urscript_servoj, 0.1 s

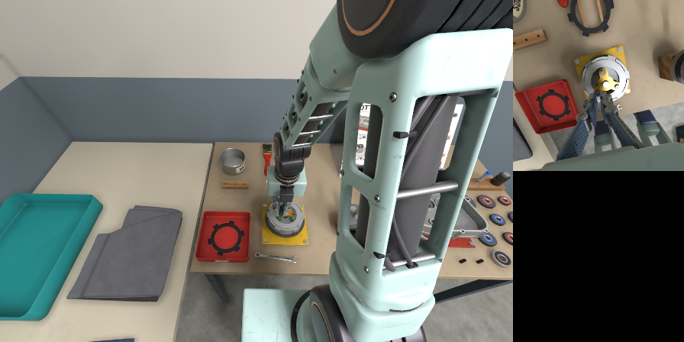R joints -12 20 1 137 -1 23 13, 345 68 136, 0 0 -100, 0 -100 0, 9. Torso joints 401. Base. Camera -4 137 752, 63 1 -77, 2 -100 0
servoj([-0.2022, 0.3411, 0.0115, 2.3939, -0.0129, 0.4058, 0.2205])
rq_move(239)
set_torso([0.401])
set_base([0.000, 0.000, 0.0000])

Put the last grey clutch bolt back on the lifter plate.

servoj([-0.1998, 0.3546, 0.0110, 2.3974, -0.0133, 0.3887, 0.2180])
rq_move(245)
